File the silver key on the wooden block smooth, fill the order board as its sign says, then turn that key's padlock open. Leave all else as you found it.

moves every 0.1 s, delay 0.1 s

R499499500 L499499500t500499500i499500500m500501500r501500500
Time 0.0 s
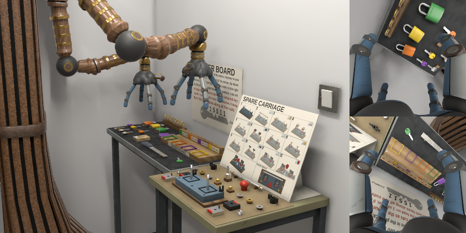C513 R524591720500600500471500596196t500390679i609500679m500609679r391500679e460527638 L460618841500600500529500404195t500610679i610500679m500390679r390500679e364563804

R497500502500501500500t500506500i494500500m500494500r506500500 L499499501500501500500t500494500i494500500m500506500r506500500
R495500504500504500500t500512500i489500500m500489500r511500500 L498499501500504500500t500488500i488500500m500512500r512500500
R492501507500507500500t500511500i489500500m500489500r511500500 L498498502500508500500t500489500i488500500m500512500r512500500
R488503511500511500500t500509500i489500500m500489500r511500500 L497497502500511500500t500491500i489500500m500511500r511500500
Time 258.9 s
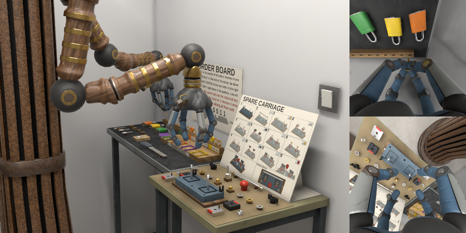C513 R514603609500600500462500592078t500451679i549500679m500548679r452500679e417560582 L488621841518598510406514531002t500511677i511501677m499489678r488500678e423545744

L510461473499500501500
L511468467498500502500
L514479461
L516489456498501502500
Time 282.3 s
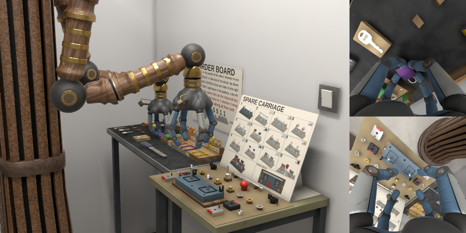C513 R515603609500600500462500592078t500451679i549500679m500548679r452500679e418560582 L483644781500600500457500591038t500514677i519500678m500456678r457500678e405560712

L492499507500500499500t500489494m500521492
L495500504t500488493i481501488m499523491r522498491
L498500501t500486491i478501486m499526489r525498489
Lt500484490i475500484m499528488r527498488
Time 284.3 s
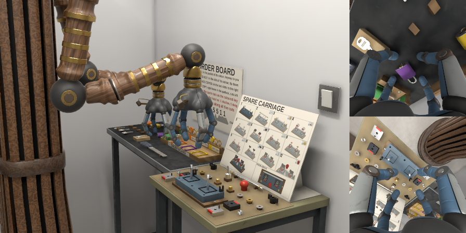C513 R514603609500600500462500592078t500451679i549500679m500548679r452500679e417560582 L481644783501600500457501590094t500548679i549500679m500435679r435500679e405560713

Lr504500500
Lr505500500
Lr505500500
Lr505500500
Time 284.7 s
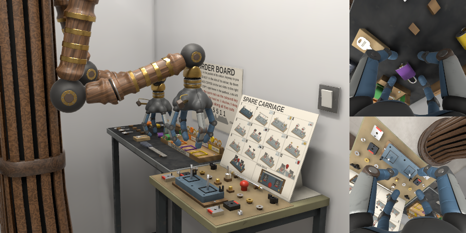C513 R515603609500600500462500592078t500451679i549500679m500548679r452500679e417560582 L481644783501600500457501590095t500550679i550500679m500435679r440500679e405560713

Lr505500500
Lr505500500
Lm500499501r505500500
Lr505500500
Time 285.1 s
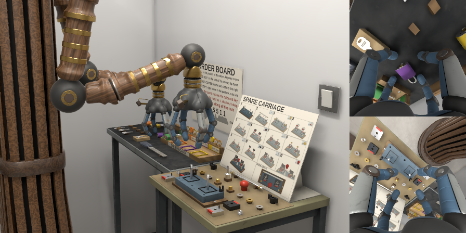C513 R515603609500600500462500592078t500451679i549500679m500548679r452500679e417560582 L481644783501600500457501590095t500550679i550500679m500435679r446500679e405560713

Lr504500500
L499497499m500499500
L500494499
L500490499501501500500m500500499
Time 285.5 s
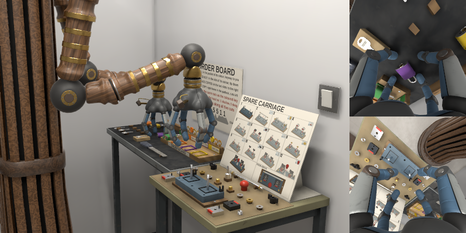C513 R515603609500600500462500592078t500451679i549500679m500548679r452500679e417560582 L481643783501600500457501590096t500550679i550500679m500434679r449500679e404560712

L501485498501502500500m500502500
L503481496500505500500m500504500
L505478495500508501500t500499500i498500500m500501500r501500500
L506479494500511501500t500493500i495500500m500506500r507500500
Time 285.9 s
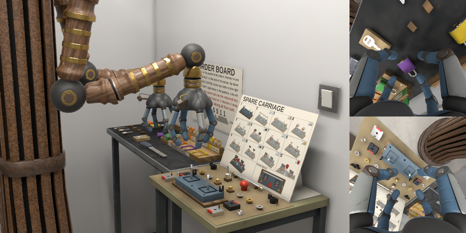C513 R514603609500600500462500592078t500451679i549500679m500548679r452500679e417560582 L482635782501600501464500593093t500550679i550500679m500437679r450500679e404560712

L507481493500511501500t500495500m500510500r511500500
L505486494499509501500t500495500i495500500m500512500r505500500
L503490496499507500500t500495500i495500500m500513500r506500500
L502495498500504500500i495500500m500513500
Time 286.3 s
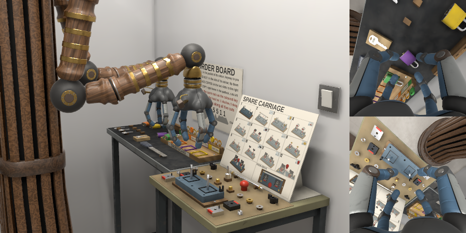C513 R515603609500600500462500592078t500451679i549500679m500548679r452500679e418560582 L485629780500600500478500597075t500543679i544500679m500448679r458500679e405560712

Li496500500m500513500
Lt500496499i493500498m500505498r507500498
Lt500501500i499500500m500501500r500500499
Lt500501500m500502500r499500500
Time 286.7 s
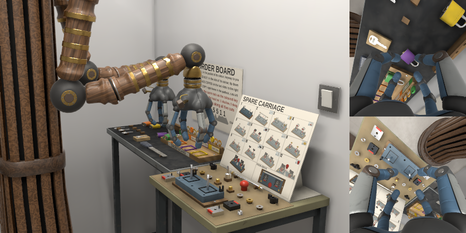C513 R515603609500600500462500592078t500451679i549500679m500548679r452500679e417560582 L485629780500600500479500598061t500539678i538500678m500458678r463500678e405560712

Lt500501501
hold
hold
L499505499
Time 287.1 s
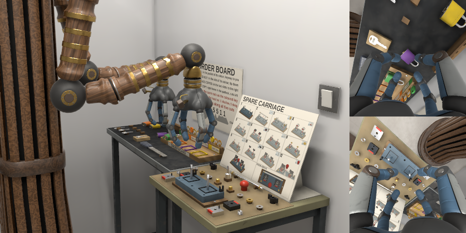C513 R515603609500600500462500592078t500451679i549500679m500548679r452500679e417560582 L485629780500600500479500598060t500540679i540500679m500460679r461500679e405560712

L499512499
L499520500
L499525500
L499524500
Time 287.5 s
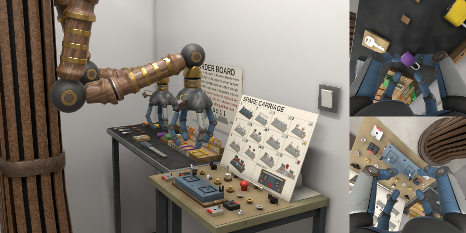C513 R515603609500600500462500592078t500451679i549500679m500548679r452500679e417560582 L485637780500600500479500598060t500540679i540500679m500460679r460500679e406560713

L499520499
L499513499
L499507499
L499503499
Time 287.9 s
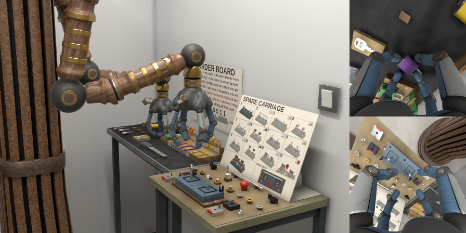C513 R515603609500600500462500592078t500451679i549500679m500548679r452500679e417560582 L485644780500600500479500598060t500540679i540500679m500460679r461500679e406560713

hold
hold
Lt500496500i497500500m500503500r502500501
Lt500494500i495500500m500505500r504500501
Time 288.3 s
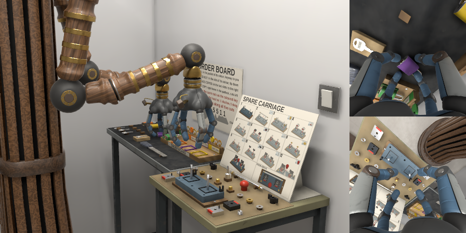C513 R515603609500600500462500592078t500451679i549500679m500548679r452500679e417560582 L485644780500600500479500598058t500539679i539500679m500460679r461500679e406560713

Lt500494499i495500500m500505500r504500500
Lt500494500i495500500m500505500r506500500
Lt500494500i495500500m500505500r506500500
Li499500500m500505500
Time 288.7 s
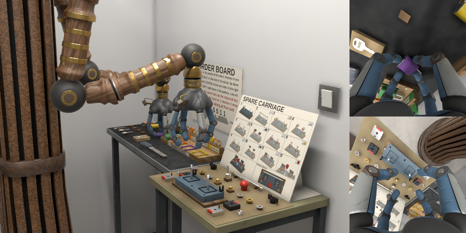C513 R515603609500600500462500592078t500451679i549500679m500548679r452500679e417560582 L485644780500600501479500598046t500532679i535500680m500466679r465501680e406560713

Lt500501499m500505500r507499499
Lm500505500r508500499
Lm500505500
Lm500501500r507499499
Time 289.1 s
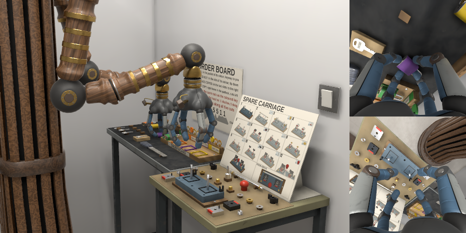C513 R515603609500600500462500592078t500451679i549500679m500548679r452500679e417560582 L485644780500600500479500598042t500533679i535500680m500471679r469501680e406560713

Lr508499499
Lt500493497i488500495m500512494r513499494
Lt500486493i477500489m500523488r523499487
Lt500480490i468500483m500530482r531499481
Lt500482491m500529484
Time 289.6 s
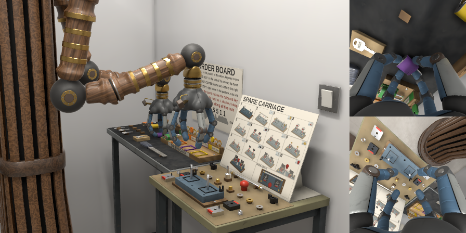C513 R515603609500600500462500592078t500451679i549500679m500548679r452500679e417560582 L485645780500600500479500598038t500531677i534500679m500473678r472501679e406560713

Lr529499483
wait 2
L499495500
L499491499
L500485498
L502479495500499500500
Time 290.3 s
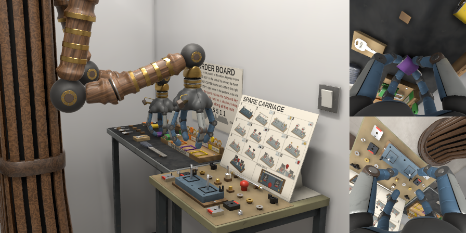C513 R515603609500600500462500592078t500451679i549500679m500548679r452500679e417560582 L485642780500600500479500598037t500531677i534500679m500474678r472501679e405560712

L505471489500498500500
L508468481500498500500
L512473471500497500500
L516480463499496500500
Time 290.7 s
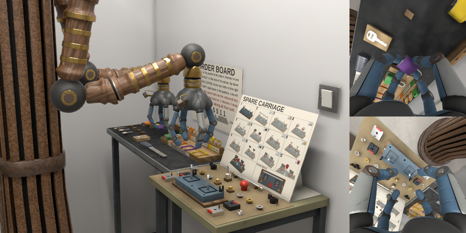C513 R514603609500600500462500592078t500451679i549500679m500548679r452500679e417560582 L488630774500600501476499597037t500531677i534500679m500474678r472501679e404561709

L519488457499495500500
L522494454500495500500
L522498452500495500500
L522499451499495500500
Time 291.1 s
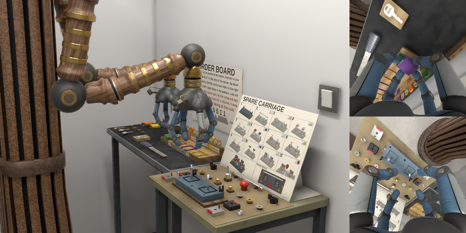C513 R515603609500600500462500592078t500451679i549500679m500548679r452500679e418560582 L497626755500600501468499595037t500531677i534500679m500474678r472501679e404561706

L521499451499494500500
L521499452499494500500
L521501452499495500500
L521502454500495499500
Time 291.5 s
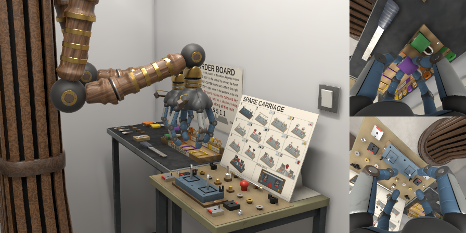C513 R515603609500600500462500592078t500451679i549500679m500548679r452500679e417560582 L507627734500600500460499592037t500531677i534500679m500474678r472501679e407561704

L519505459500495499500
L516508464499496499500i470499484r528499484
L511508475
L506506485500499499500
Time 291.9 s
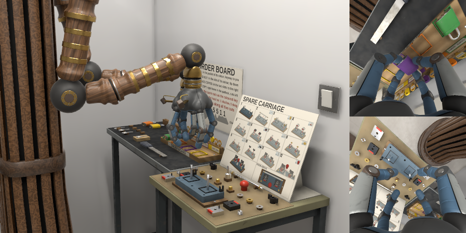C513 R515603609500600500462500592078t500451679i549500679m500548679r452500679e417560582 L515630716500600501454499589037t500531677i534500679m500474678r472501679e412560702

L502503493
hold
L499499500499500500500
hold
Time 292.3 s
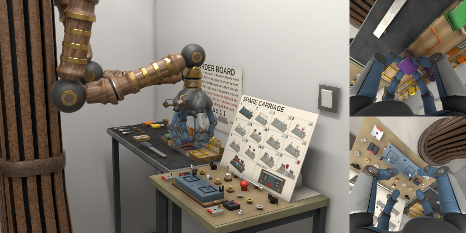C513 R515603609500600500462500592078t500451679i549500679m500548679r452500679e417560582 L516632714500600501453499588037t500531677i534500679m500474678r472501679e412560702

hold
hold
L498498500
L498499500
L499504500501500499500
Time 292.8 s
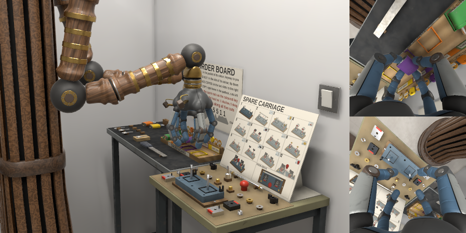C513 R515603609500600500462500592078t500451679i549500679m500548679r452500679e417560582 L516632714500600500453500588037t500531677i534500679m500474678r472501679e412560702

L499509500501500498500
L499512500
L499512501501500498500
L500508501
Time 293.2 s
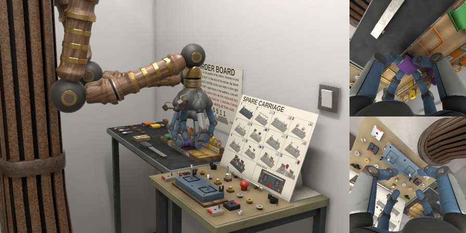C513 R515603609500600500462500592078t500451679i549500679m500548679r452500679e417560582 L516636714502600501453500588037t500531677i534500679m500474678r472501679e411560702

L499504500
L499501500
hold
hold
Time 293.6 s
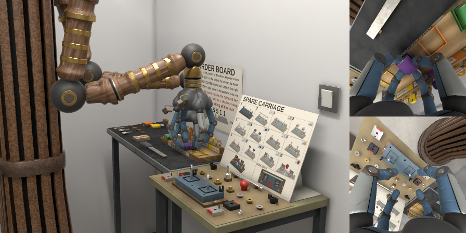C513 R515603609500600500462500592078t500451679i549500679m500548679r452500679e417560582 L516638714503600502453500589037t500531677i534500679m500474678r472501679e411560702

Lt500491496i484499493m500515493r515499493
Lt500501500i499500500m500501500r501500500
Li501500500m500499500r499500500
Lt500501500i501500500m500498500r499500500
Lt500501499i502499499m500497500r498499499
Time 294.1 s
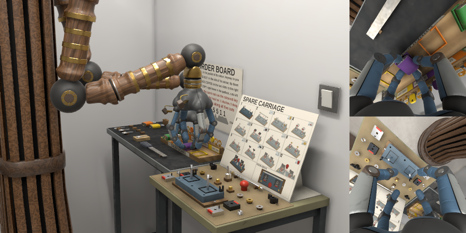C513 R515603609500600500462500592078t500451679i549500679m500548679r452500679e418560582 L516638714503600502453500588040t500533678i535501679m500473678r470502680e411560702

Lt500502500i502500500m500497500r498499500
Lt500506500i504500499m500491500r491499499
Lt500504501i503500500r490499499
Lt500502501i501500500r489499499
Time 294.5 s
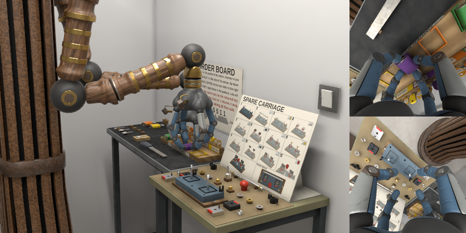C513 R515603609500600500462500592078t500451679i549500679m500548679r452500679e417560582 L516638714503600502453500588050t500537678i538500678m500467678r467501679e411560702

Li499500500r494499500
Lr500499500
Lr501499501
hold
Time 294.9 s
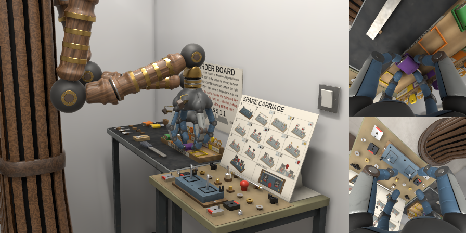C513 R515603609500600500462500592078t500451679i549500679m500548679r452500679e417560582 L516638714503600502453500588055t500537679i538500678m500463679r460501678e411560702

Lr501499501
Lr501499501
Lr501499501
L499500500
hold
L498500500
hold
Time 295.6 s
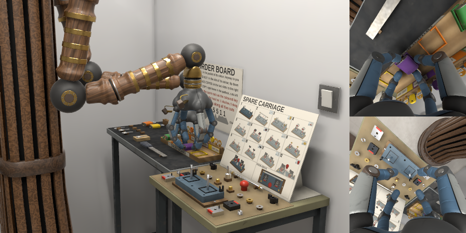C513 R515603609500600500462500592078t500451679i549500679m500548679r452500679e417560582 L516638714503600502453500588055t500537679i538500678m500463679r462500679e411560702

hold
L499500500
hold
L499496500
L499492501
L497486505500498500500
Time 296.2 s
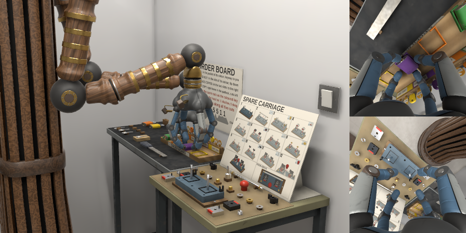C513 R515603609500600500462500592078t500451679i549500679m500548679r452500679e417560582 L516637714503600502453500588055t500537679i538500678m500463679r462499679e410560702

L494481512499496500500t500503500i502500500m500497500r497500499
L490478523499493500500t500509500i508500500m500491500r492501499
L487478533500490501500t500514500i513500500m500487500r487501499
L484479541500487501500t500511500
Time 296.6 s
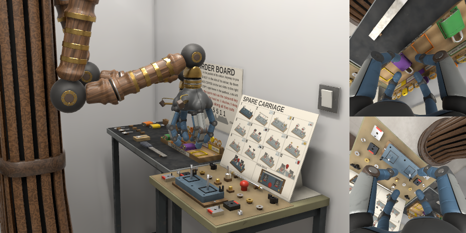C513 R515603609500600500462500592078t500451679i549500679m500548679r452500679e417560582 L512628724503600502444500583070t500545679i544500678m500456679r456500678e408561702

L483479545499486500500r493500500
L481481548499486500500
L481483549500486501500
L481487549500485501500m500499500
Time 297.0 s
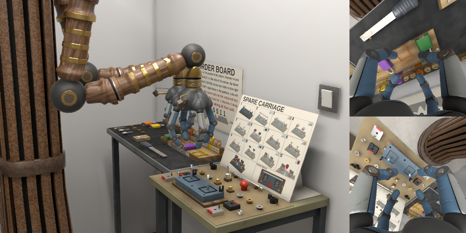C513 R515603609500600500462500592078t500451679i549500679m500548679r452500679e418560582 L505620744503600501428501569082t500551679i551500679m500449679r449500678e407561705

L481492549500484501500
L481496550500484501500
L480498550500485501500
L480499550500485500500
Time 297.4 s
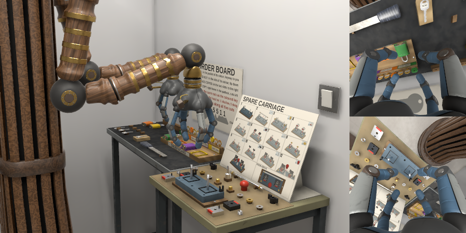C513 R515603609500600500462500592078t500451679i549500679m500548679r452500679e417560582 L497618766501600500414501550083t500551679i551500679m500449679r449500678e408560710

L480499550500485500500
L480501550500484501500
L481502550501484501500
L481506549501485500500
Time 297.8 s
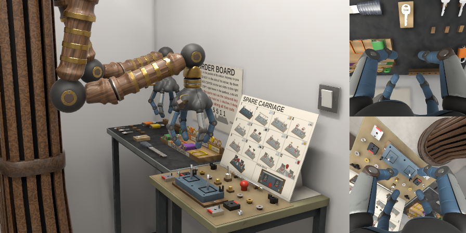C513 R514603609500600500462500592078t500451679i549500679m500548679r452500679e417560582 L488619789501600500404501528083t500551679i551500679m500449679r449500678e412558718

L481510549501485500500
L481513548501485501500e514491520
L481514547501485500500
L484513543501487500500
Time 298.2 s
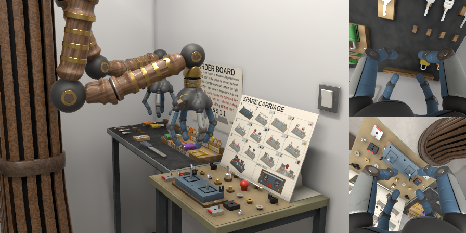C513 R514603609500600500462500592078t500451679i549500679m500548679r452500679e417560582 L481624808500600499400500508083t500551679i551500679m500449679r449500678e416555725

L484512538501488501500
L489508527501491500500
L493505517501495500500
L496501507502498500500
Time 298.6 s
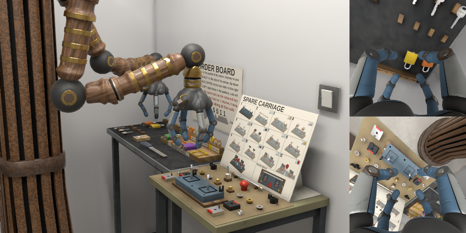C513 R514603610500600500462500592078t500451679i549500679m500548679r452500679e417560582 L475629823500600499400500492083t500551679i551500679m500449679r449500678e420550736

L499499502502499500500
L499499498
hold
hold
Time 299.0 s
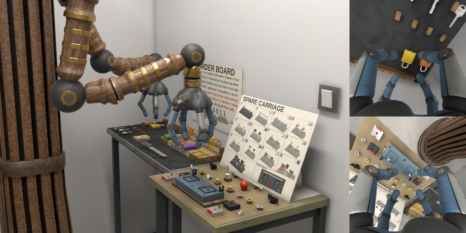C513 R514603609500600500462500592078t500451679i549500679m500548679r452500679e417560582 L475629824500600500400500491083t500551679i551500679m500449679r449500678e420550735

hold
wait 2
L500498498
hold
hold
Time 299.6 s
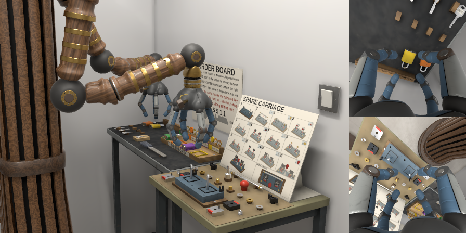C513 R514603609500600500462500592078t500451679i549500679m500548679r452500679e417560582 L475629824500600500400500491083t500551679i551500679m500449679r449500678e420550735

hold
L500504499
L500511499
L500520499
L499525499
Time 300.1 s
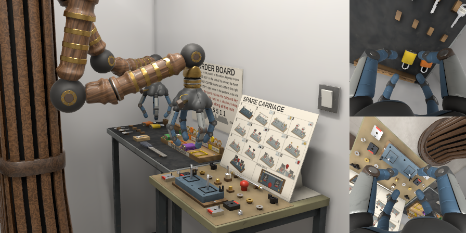C513 R514603609500600500462500592078t500451679i549500679m500548679r452500679e417560582 L475633824500600500400500491083t500551679i551500679m500449679r449500678e420549736

L499524499
L500520499
L500513499
L499506499
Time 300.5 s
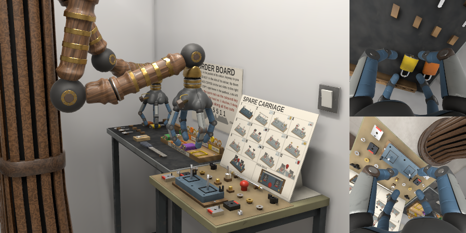C513 R514603609500600500462500592078t500451679i549500679m500548679r452500679e417560582 L475643824500600500400500491083t500551679i551500679m500449679r449500678e421548738

L499501499
hold
hold
L500499499t500497500i498500500m500502500r502500500
Lt500495500i496500500m500504500r504500500
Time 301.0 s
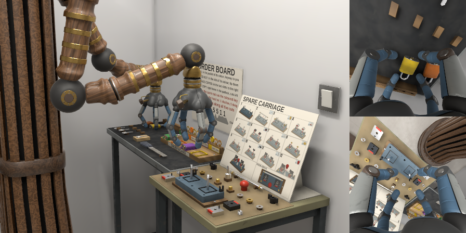C513 R514603609500600500462500592078t500451679i549500679m500548679r452500679e417560582 L475644824500600500400500491082t500551679i551500679m500449678r449500678e421548738

hold
Lt500495500i496500500m500504500r504500500
Lt500495500i496500500m500504500r504500500
Lt500495500i496500500m500504500
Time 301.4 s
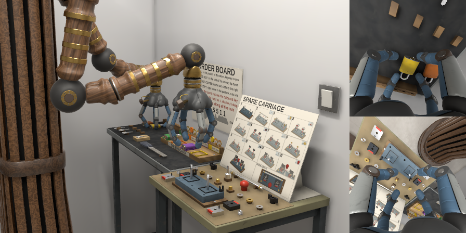C513 R514603609500600500462500592078t500451679i549500679m500548679r452500679e417560582 L475644824500600500400500491072t500545679i547500678m500453679r454500678e421548738

Lt500495500i496500500m500499500r504500500
Lt500498500i496500500r504500500
Lt500501500i496500500
L500499499i496500500r504500500
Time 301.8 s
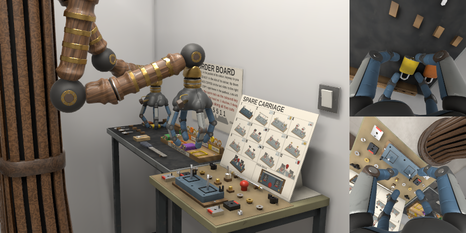C513 R514603609500600500462500592078t500451679i549500679m500548679r452500679e417560582 L475644824500600500400500491069t500542679i542500678m501453679r458500678e421548738

Li496500500r504500500
Li496500500
Li496500500r504500500
Li496500500r504500500
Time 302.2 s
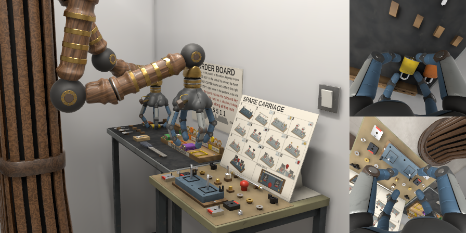C513 R514603609500600500462500592078t500451679i549500679m500548679r452500679e417560582 L475644824500600500400500491071t500543679i538500678m501453679r462500678e421548738

Li496500500
Li496500500r499500500
Li496500500
Li496500500
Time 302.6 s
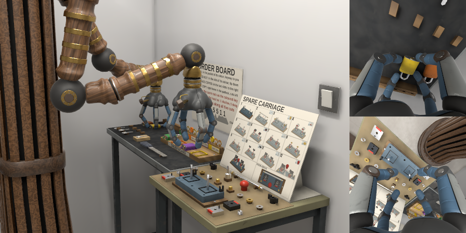C513 R514603609500600500462500592078t500451679i549500679m500548679r452500679e417560582 L475644824500600500400500491071t500543679i533500679m501453679r463500679e421548738

Li496500500
Li495500500
Lt500495498i494500497m499506498r506500498
Lt500487495i484500492m499517494r517500493
Lt500480492i475500485m500527489r527500487
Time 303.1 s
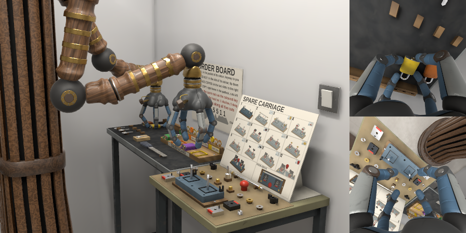C513 R514603609500600500462500592078t500451679i549500679m500548679r452500679e417560582 L475644824500600500400500491064t500540678i528500678m501457677r464500678e421548738

Lt500481492i475500485m499525490r528500486
Lt500485494i476503487m496514496r528499486
Lm494510497r529499485
Li478505487
